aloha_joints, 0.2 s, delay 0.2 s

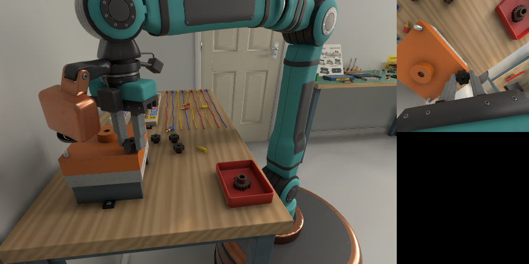R joints -44 -4 97 0 87 -34, 460 385 144, 0 0 -100, -98 20 0, 30. Camera 273 731 349, 14 -88 -45, -99 -15 -1
[-0.769, -0.071, 1.699, -0.003, 1.512, -0.596, 0.27]

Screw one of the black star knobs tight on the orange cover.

[-0.770, -0.071, 1.702, -0.003, 1.509, 0.498, 0.00]
